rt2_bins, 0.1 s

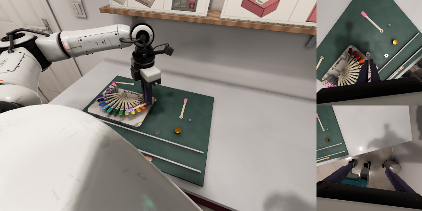R 326 -152 301, 0 0 -100, 0 -100 0, 128. L 393 364 106, 0 -1 -100, -27 -96 1, 8. Base. Camera 128 55 502, 50 48 -72, 69 -73 0

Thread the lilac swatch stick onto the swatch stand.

0 128 128 128 128 128 128 0 124 152 128 129 127 109 255 128 128 128
